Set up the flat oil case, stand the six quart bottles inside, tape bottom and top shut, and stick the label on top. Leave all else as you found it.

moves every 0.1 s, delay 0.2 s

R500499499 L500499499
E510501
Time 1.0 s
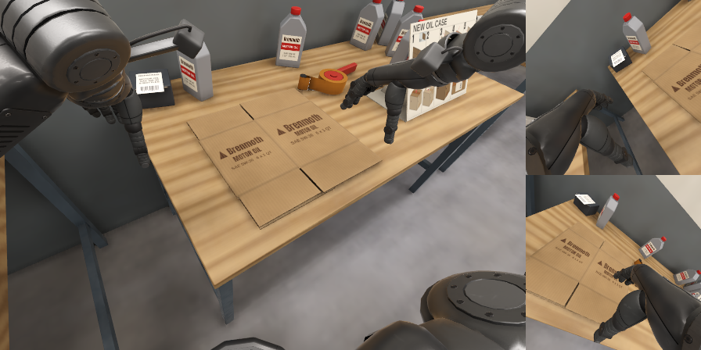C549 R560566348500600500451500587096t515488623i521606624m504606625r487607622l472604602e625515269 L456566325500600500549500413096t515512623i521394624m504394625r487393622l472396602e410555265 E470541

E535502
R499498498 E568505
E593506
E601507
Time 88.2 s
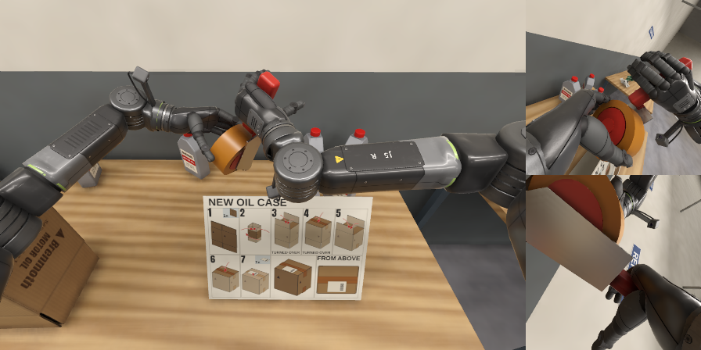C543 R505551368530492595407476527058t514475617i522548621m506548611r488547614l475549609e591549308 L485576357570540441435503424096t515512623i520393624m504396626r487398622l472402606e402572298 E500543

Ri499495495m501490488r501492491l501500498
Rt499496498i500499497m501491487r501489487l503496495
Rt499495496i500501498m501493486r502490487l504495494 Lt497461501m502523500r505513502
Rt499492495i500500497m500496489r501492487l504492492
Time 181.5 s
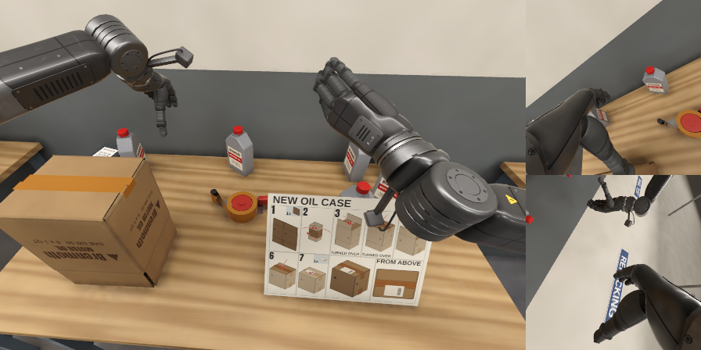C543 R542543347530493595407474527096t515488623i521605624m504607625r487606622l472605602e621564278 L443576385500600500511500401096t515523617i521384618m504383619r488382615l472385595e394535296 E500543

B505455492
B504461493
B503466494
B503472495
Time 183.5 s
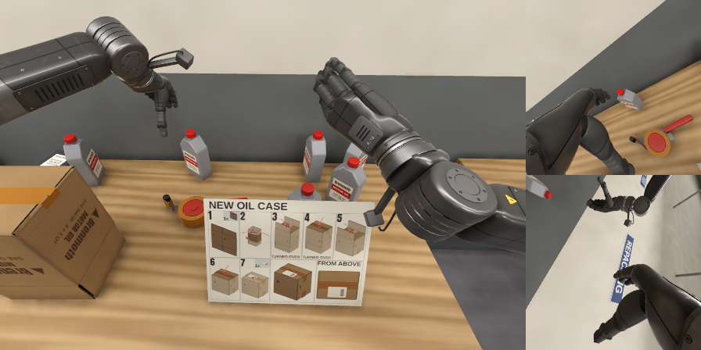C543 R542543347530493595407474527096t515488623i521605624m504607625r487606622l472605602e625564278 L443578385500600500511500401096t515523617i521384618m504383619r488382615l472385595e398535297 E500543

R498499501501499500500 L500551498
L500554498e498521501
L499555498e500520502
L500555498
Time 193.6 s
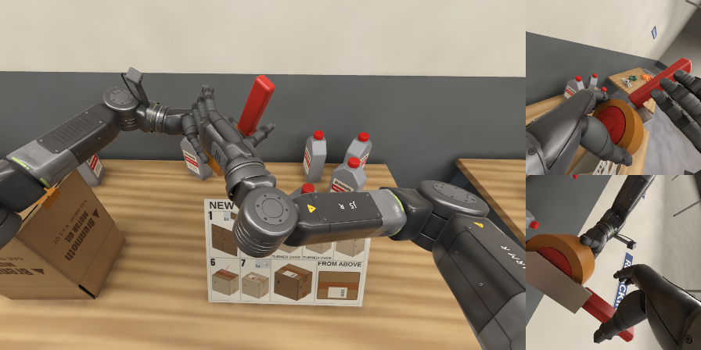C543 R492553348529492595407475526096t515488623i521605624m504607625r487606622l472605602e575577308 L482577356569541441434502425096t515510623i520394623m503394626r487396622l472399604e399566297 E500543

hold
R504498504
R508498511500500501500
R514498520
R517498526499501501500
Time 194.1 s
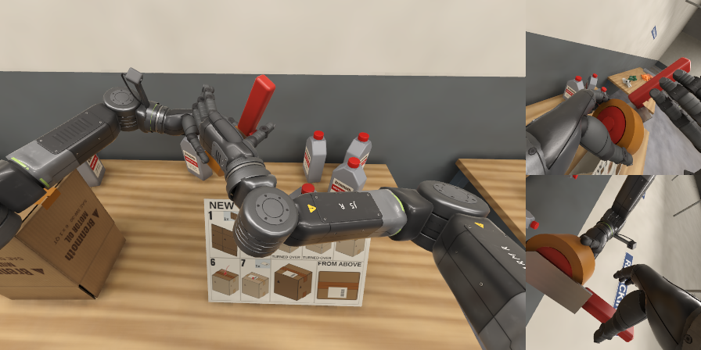C543 R492553348529492595407475526096t515488623i521606624m504607625r487606622l472605602e576577308 L482577356569541441434502425096t515510623i520394623m503394626r487397622l472399604e399566297 E500543

R519498529e520493497
R519498529500500501500e520492496
R516499525 L501498499500500499500t498461501i496527504r506511502
R514498521
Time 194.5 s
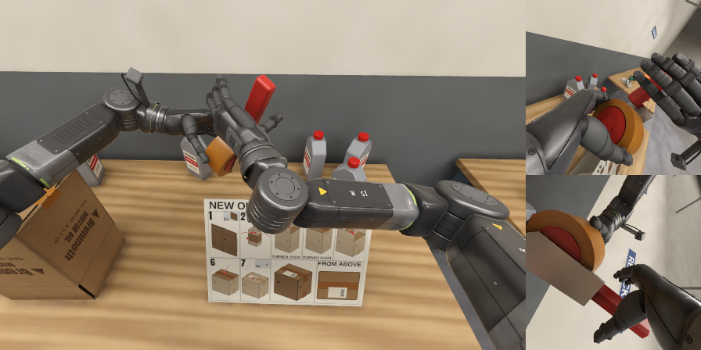C543 R497553358530494595407474528096t515488623i521606624m504607625r487606622l472605602e582575307 L482577356569541441434502425096t515510623i520394623m503394626r487397622l472399604e398566297 E500543

R510499514
R507498508
R503499503
hold
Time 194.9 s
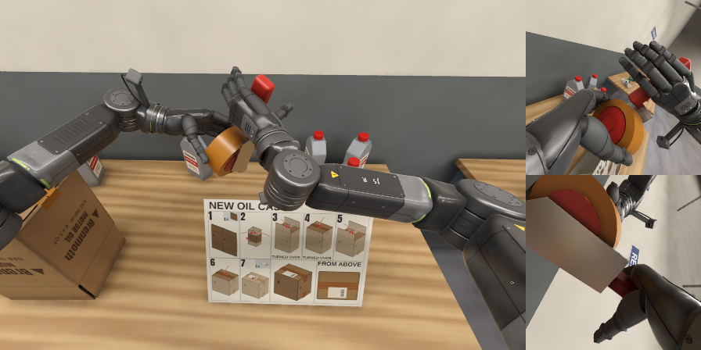C543 R502553366530493595407474527096t515488623i521606624m504607625r487606622l472605602e587574305 L482577356570540441434502425096t515510623i520394623m503394626r487396623l472399604e398567297 E500543

hold
hold
Rt499488494i500494501m500486500r500491501l500490505
Rt498485493i500482504m500481501r499480503l498486507
Rt499487494i502480504m499484502r497480503l496483507
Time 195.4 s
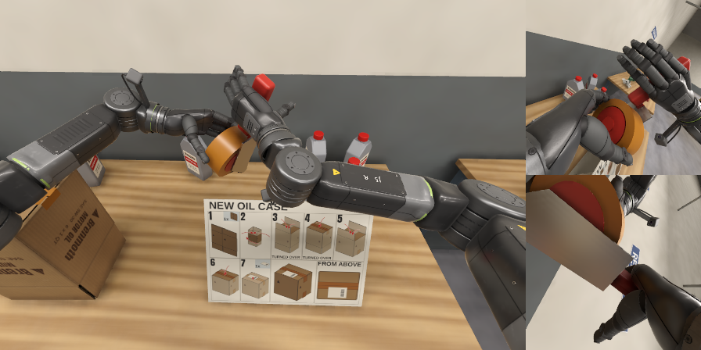C543 R503553367530493595407474527096t515488623i521606624m504607625r487606622l472605602e588574305 L482577356570540441435502424096t515510623i520394623m503394626r487396623l472399604e398567297 E500543

Ri502480502m499481498r497480500l497482505
Ri502480500m500481497r500481499l498482504
Ri500480499m501482496r502481497l501482502
Ri499481497m501483494r502482496l501482500
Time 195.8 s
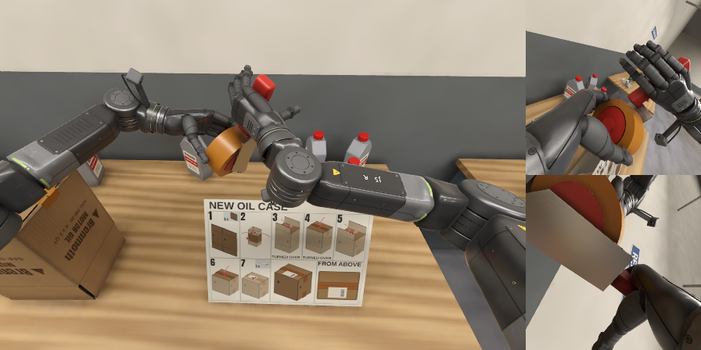C543 R503553367530493595407474527096t514473616i523584628m503585626r485583625l468585611e588574305 L482577356570540441435502424096t515510623i520394623m503394626r487396623l472399604e398566297 E500543

Ri498481495m501483493r502482494l503483499
Ri498482494m501484492r502483493l505484497
Ri498483493m501485491r502484492l508486496
Ri498483491m500486490r502485490l509487495
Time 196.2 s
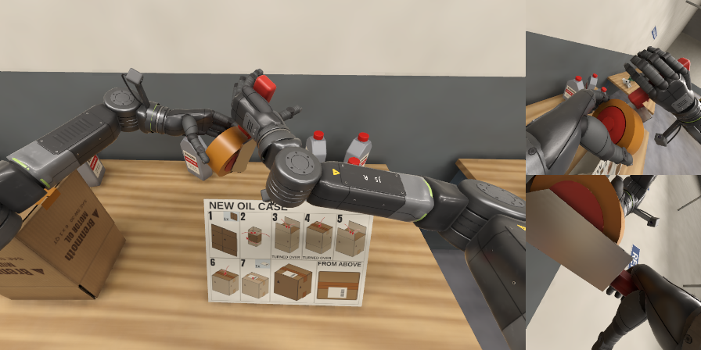C543 R503553367530493595407474527072t514473616i522558625m504560619r487559620l469561612e588574305 L482577356570540441435502424096t515510623i520394623m503394626r487396623l472399604e398566297 E500543

Ri497484490m500488489r502486489l508487493 Lt497461501m503522501r505510502
Ri498485489m500489488r502487488l506487492
Ri500498497m501491488r501493491l499502499
Ri501503499m500491487r502490487l503496496
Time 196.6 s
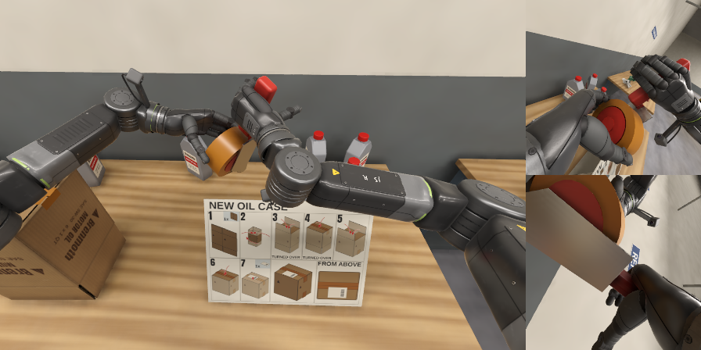C543 R503553367530493595408474527051t514473616i520536615m505541606r490538608l479543606e587574305 L482577356570540441435502424096t515510623i520394623m503394626r487396623l472399604e398566297 E500543

Rm500492487r501491487l504494494
Rm500495489r501493488l505492492
Rm500499491r500497491l503496494
Rm500501494r500500494l503497495
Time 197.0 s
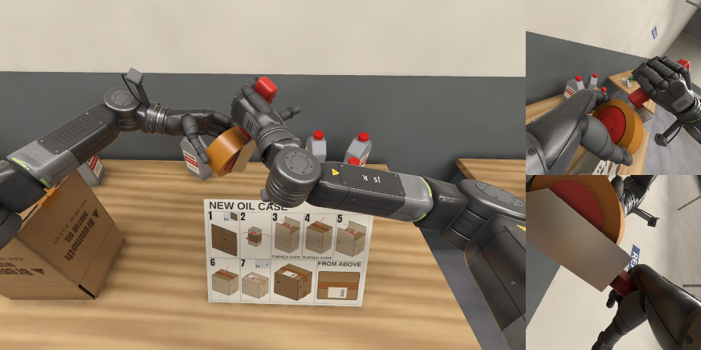C543 R503553367530493595408474527044t514472616i520534611m505529590r492525592l480535600e587574305 L482577356570540441435502424096t515510623i520394623m503394626r487396623l472399604e398566297 E500543

Ri500501499m500502495r500501494l503498495
Rm500502495r500501495l503498495
Ri500502499m500502495r500501495l503498495
Rm500502495r500502495l503499495
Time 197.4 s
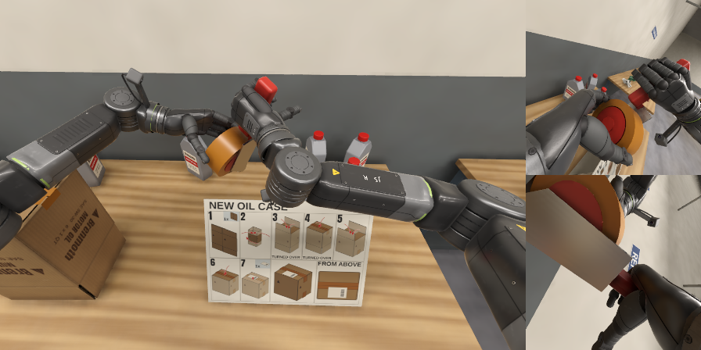C543 R503553367530493595407474527044t514473616i520535610m505529580r492523582l482530593e587574305 L482577356570540441435502424096t515510623i520394623m503394626r487396623l472399604e398566297 E500543

Rm500503495r500502495l503499495 Lt496460501i497527504m504522501
Ri500501499m500503495r499502495l503499495
Ri500501499m500503496r499502495l502499495
Ri500495493m500503496r499503497l501504500
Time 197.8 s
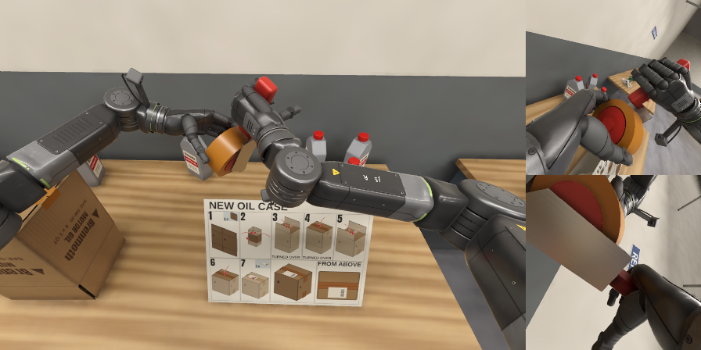C543 R503553367530493595407474527047t514473616i520537609m505532573r492525574l482528587e588574305 L482577356570540441435502424096t515510623i520394623m503394626r487396623l472399604e398566297 E500543

Ri499493492m500504496r499503496l502500495
Ri499491489r500503496l502499494
Ri498492488m500504496r500503495l502498493
Ri498494489r500503496l502500494
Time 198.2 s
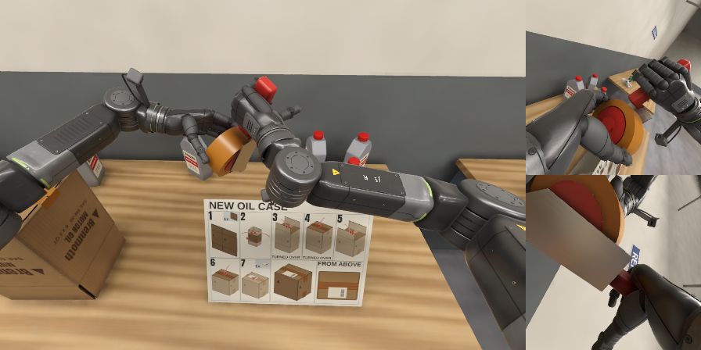C543 R503553367530493595407474527047t514473616i519533603m505536568r491529569l482529583e587574305 L482577356570540441435502424096t515510623i520394623m504394626r488396623l472399604e398566297 E500543

Ri498498493m500504496r499503496l502500495
Ri500503497r499504497l502501495
Rm501503496r498504497l502501495
hold
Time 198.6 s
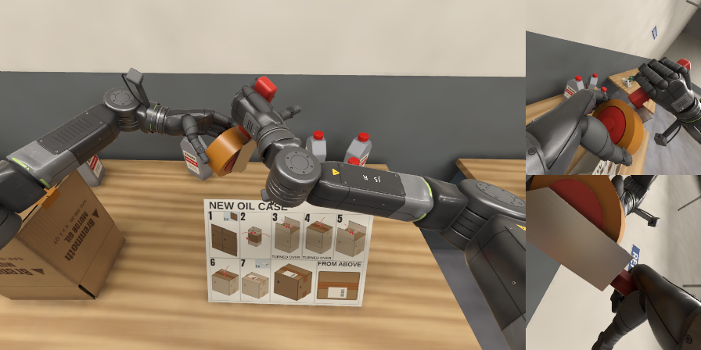C543 R503553368530493595408474528044t514473616i517525590m505538566r491532564l482527575e587574305 L482577356570540441435502424096t515510623i520394623m504394626r488396623l472399604e398566297 E500543

hold
Rt500508504i501501496m499504496r500503495l501501495 Lt498460501m503522501r504510502
Rt501519508m499503496r501503494
Rt503524507i501501497m499503495r501502493l501501495
Rt504531506m499503495r501502492l500502495
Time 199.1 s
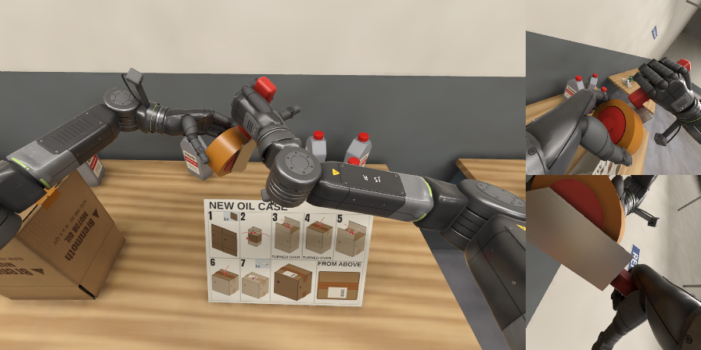C543 R503553368530493595407474527045t514474617i518529588m506539566r490534563l482528570e588574305 L482577356570540441435502424096t515510623i520394623m504394626r488396623l472399604e398566297 E500543

Rt504538504r500502492
Rt504540501m500503495l501503496
Rt505543494m501503495r499502492l501503497
Rt503545485r498502492l501504497
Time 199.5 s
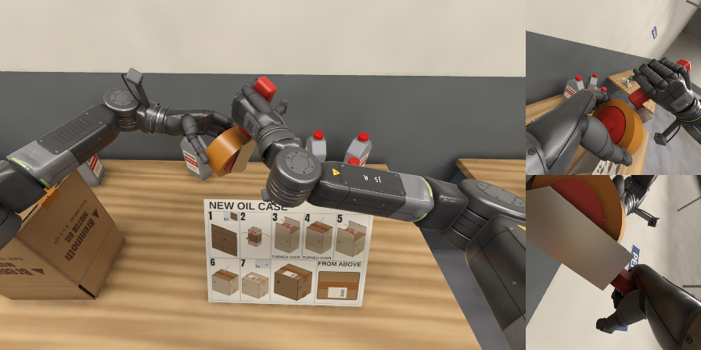C543 R503553368530493595407474527010t518509626i519530585m505539566r491534562l481530563e588574305 L482577356570540441435501424096t515510623i520394623m504394626r488396623l472399604e398566297 E500543

Rt498545481m501503494l501503497
Rt500541478r498502493l501503496
R501498498t502537474
Rt504534472r499502493
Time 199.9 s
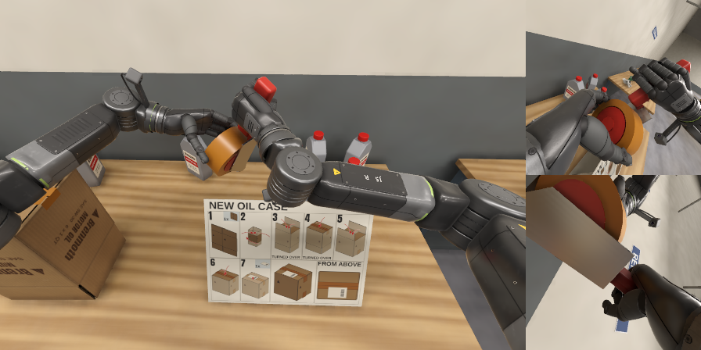C543 R503553368530493595407475527000t520539622i519535585m506539565r490534562l480533561e588574305 L482577356570541441435502424096t515510623i520394623m504394626r488396623l472399604e398566297 E500543

Rt504531471i500494502r500502493
L502499498t499480503i498512503m501509501r502505501
Lt499500500i500500501m500501500r500500501
Lt500501500i500499500m500499500r500499500l500499499
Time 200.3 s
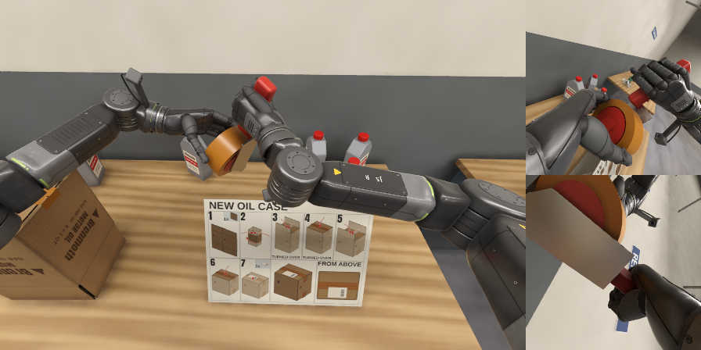C543 R503553367530493595407475527000t519554609i520537582m506539565r490534562l480533561e588574305 L482577356570540441435502424096t515510623i520394623m504394626r488396623l472399604e398566297 E500543

Lt500501500i500498499m500498499r500498499l500498499
Li500498498r500498499l500497498
Rm499502498r499504496 L501500498t501499500i500498498m500497498r500497498l500497498
Rt505525479 Lt501507496i500491494m500493495r501495496l501495497
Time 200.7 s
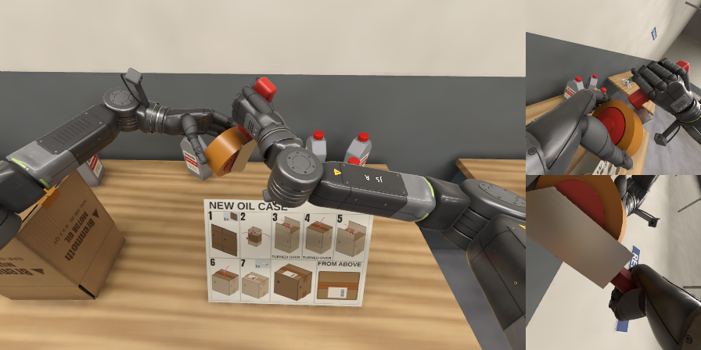C543 R503553367530493595407475527000t518555607i520537582m506539565r491534562l480533561e588574305 L482576356570540441435502424096t514514622i520391623m504392625r487394622l472398604e398567297 E500543

Rt504525478m499504496 Lt501514492i500487491m500489492r500485490l499484488
Rr500503494 L501499499500500501500t502518490i500486490m500484488r500485489l498481484
Rt504525477m500503494r500502493 Lt502516487m501489491r500485489
Rr500501492 Lt503509492i501493494m501493494r500492494l498490489
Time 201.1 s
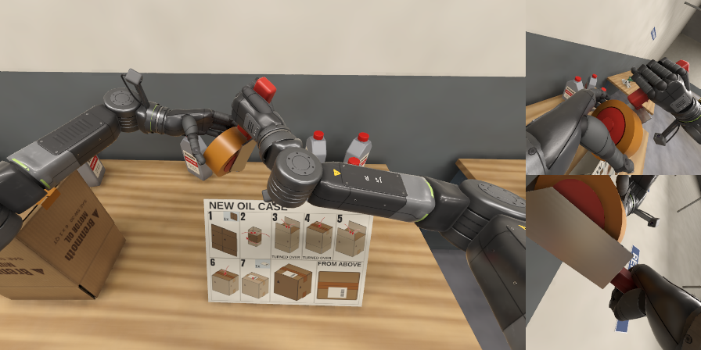C543 R503553367530493595407474527000t517555607i520537582m505540566r490535563l481533561e588574305 L482577356570540441434502425096t515521619i520382616m503385620r488387617l472392600e398567297 E500543

Lt499504495m500494495r500493495
Lm500496497
hold
Rt507521489i499498491m500501498r499503496l498502495 Li500499500
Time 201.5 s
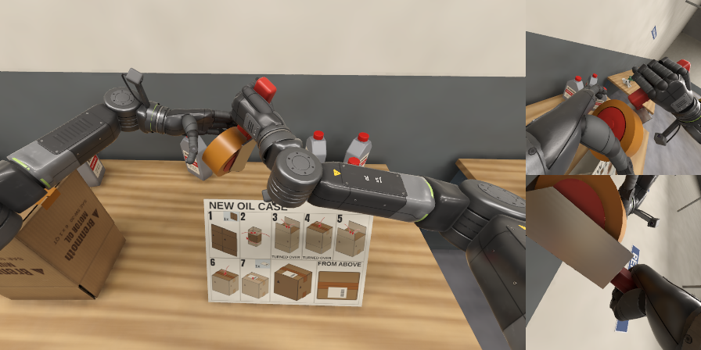C543 R503553367530492595407474527000t516556606i520537582m505540565r491535562l481533561e588574305 L482577356570540441434502425096t517537608i521372608m504372610r487371607l470377586e399566297 E500543

Rt510523486i499497489m501501497l498501495
Rm501502495r498503495
Rt506519487i499494494r499502494
Ri499494496m500502494r499502492
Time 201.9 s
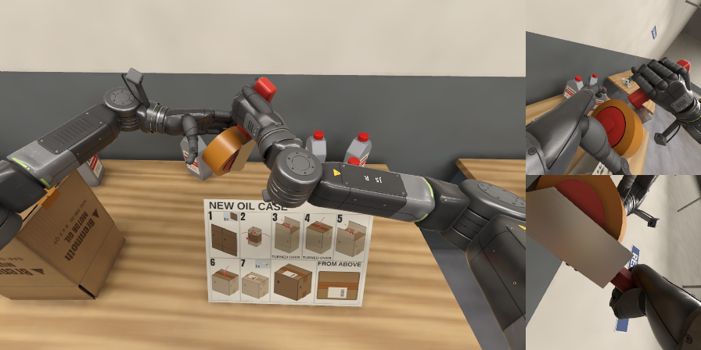C543 R503553367530492595407474527000t519559607i520539578m505540566r491535563l480533561e588574305 L482577356570540441434502425096t515537607i521370607m504370608r487369605l470376585e399566297 E500543

Rm499502493r499501491
Rt503518487i499494497r499501490
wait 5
R502498499
R506496500499501501500 L500498499
R516493504497502502500 L495495503
R528489509495504503500 L488491509
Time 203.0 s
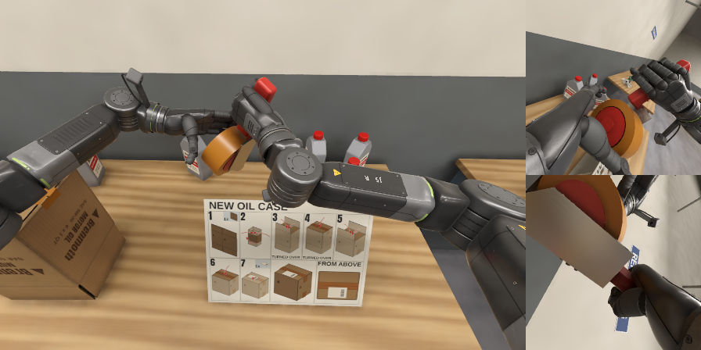C543 R503553367530492595407474527000t521560607i520539576m505540565r490534562l479533561e588574305 L482577356570540441434502424096t515537607i521370607m504370608r487369605l470376585e399566297 E500543

R541485514493506503500 L479484519501499500500
R550481516492508504500e528480492 L475480525502499501500
R556480516491509504500e530478490 L486479525505497503500e516489513
R557479515491509505500e529478488 L505483519508495506500
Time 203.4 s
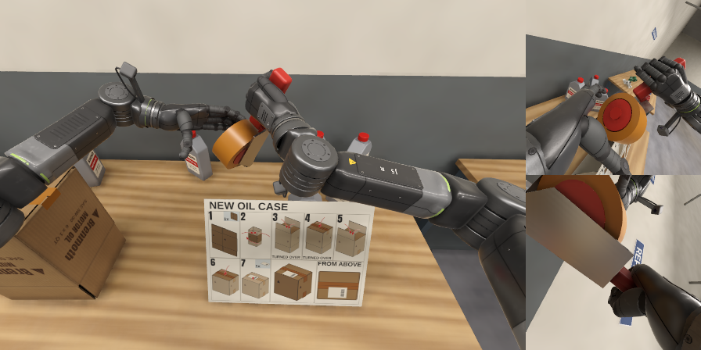C543 R512550371534498594409474532000t521560607i520539576m505540565r490534562l479533561e593571304 L478574360570540441435502424096t515537607i521370607m504370608r487369605l470376585e400565298 E500543

R556480514491509505500e528482486 L526486512512493508500
R556480513491508504500e524481486 L538488507515491509500
R555480512491508504500e522481486 L545490504516490510500
R555480511491508504500e522480485 L546491503516489511500
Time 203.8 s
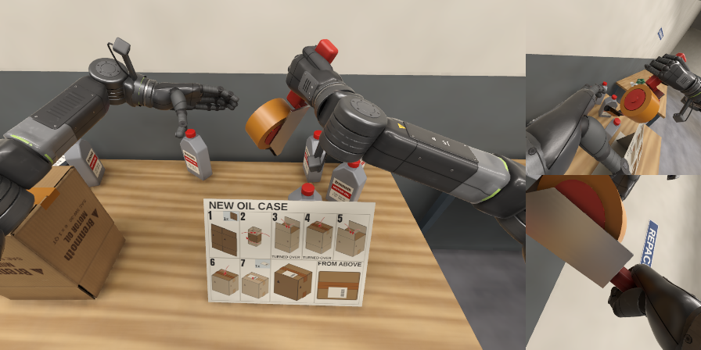C543 R533543377545509589415475545000t521560607i520539576m505540565r490534562l479533561e605563299 L477568369570550449439505421096t515537607i521370607m504370608r487369605l470376585e404560302 E500543

R555480510491509504500 L547492502516489511500
R556480510491509504500 L547492501517489510500
R555480509491509504500 L547492500517490510500
R555480509491508505500 L547491499517490510500
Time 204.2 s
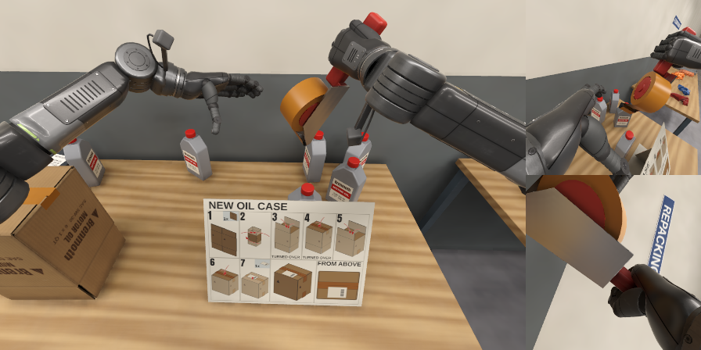C543 R554537382553520582421478557000t521560607i520539576m505540565r490534562l479533561e613556293 L494565372567568471448514416096t515537607i521370607m504370608r487369605l470376585e405554303 E500543

R556479508491508505500 L547491498516490511500e524459509
R556478507491509504500 L547492497516489510500e528458508
R556478506491509504500 L546492496516490510500
R556479506491509504500 L547493496517490510500
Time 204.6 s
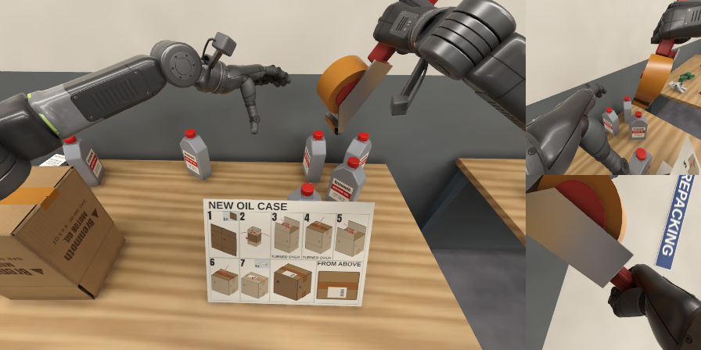C543 R576531385561532573429481568000t521560607i520539576m505540565r490534562l479533561e618550288 L511563373559580495457527414096t515537607i521370607m504370608r487369605l470376585e411543306 E500543

R556479506492509504500 L546493496517490510500
R554479506492508504500 L546493495516489510500
R552478506492508504500e496480502 L544492495516489510500e553489507
R552478505491508504500 L544492494516490509500e556489504
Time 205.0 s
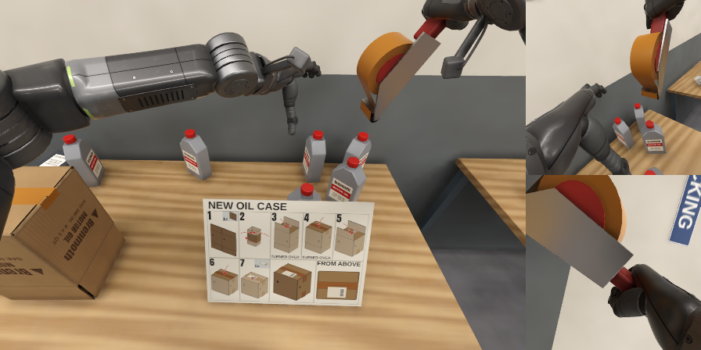C543 R598524388568541561438487577000t521560607i520539576m505540565r490534562l479533561e619545286 L529561373547586520463539416096t515537607i521370607m504370608r487369605l470376585e425532310 E500543

R551478504492508504500 L543493493516491509500
R547480503493507504500 L540493492515491509500e556500500
R535483502495506503500 L531494494512492507500e546505499
R523488501496504503500 L521497496508495505500e533508499
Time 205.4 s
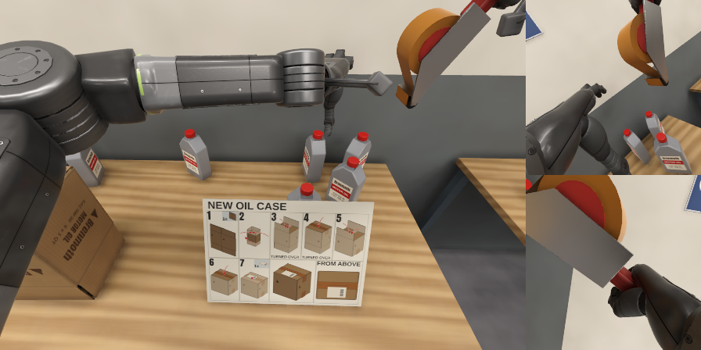C543 R619517390572550549447494585000t521560607i520539576m505540565r490534562l479533561e617537287 L545559372532585542468552421096t515537607i521370607m504370608r487369605l470376585e444528311 E500543

R509493500 L509498498e518505499
R501495499499501501500 L501498498502499501500e509504500
R497496498 Le503502500
hold
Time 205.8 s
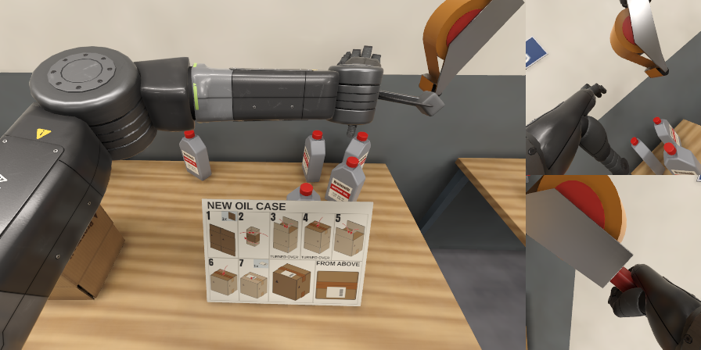C543 R630514391573555542452497588000t521560607i520539576m505540565r490534562l479533561e612532290 L555558371522581554470559425096t515537607i521370607m504370608r487369605l470376585e457529311 E500543

R499498498500500502500
L500499498
hold
hold
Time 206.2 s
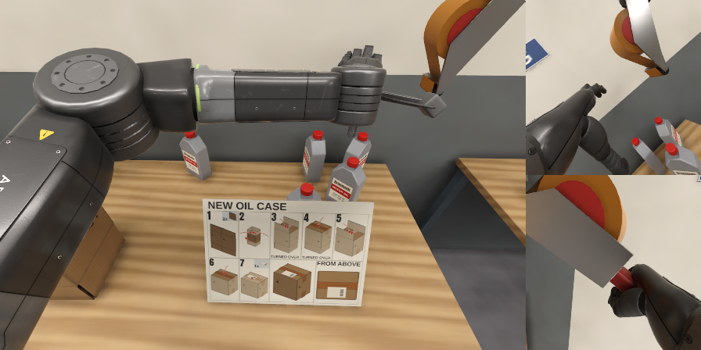C543 R630513391573554541452498588000t521560607i520539576m505540565r490534562l479533561e613531290 L555558371522581555470559425096t515537607i521370607m504370608r487369605l470376585e458530311 E500543

hold
R495497497 L496498498
R494497497499500502500 L496498498
hold
